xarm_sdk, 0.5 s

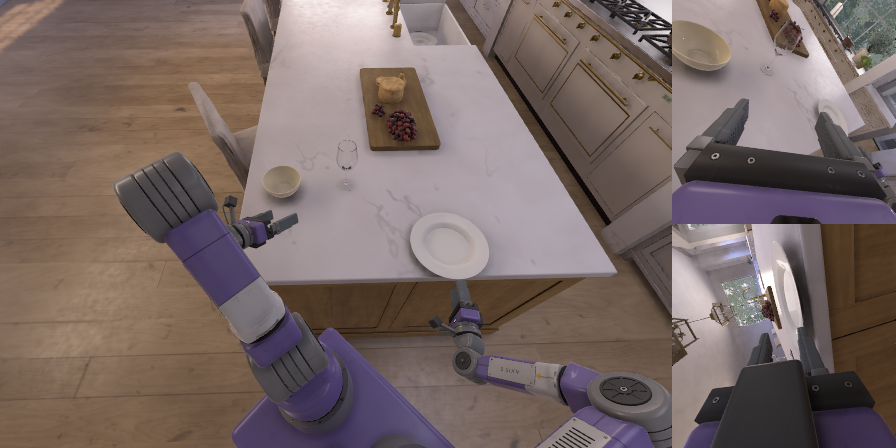R 507 2 992, 81 55 -22, -19 -11 -98, 38. L 258 490 1147, 91 5 -41, 24 -87 44, 94. Camera 22 49 1817, 41 38 -83, 69 -73 0
right.set_servo_cartesian([507.5, 2.0, 991.7, -102.6, 0.8, -55.9])
right.set_gripper_position(345)
left.set_servo_cartesian([258.3, 490.2, 1147.1, 133.1, -53.4, 56.2])
left.set_gripper_position(850)

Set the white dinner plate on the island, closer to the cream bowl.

right.set_servo_cartesian([508.2, 6.1, 989.7, -102.6, 0.0, -55.9])
left.set_servo_cartesian([258.3, 490.3, 1146.9, 133.0, -53.4, 56.2])
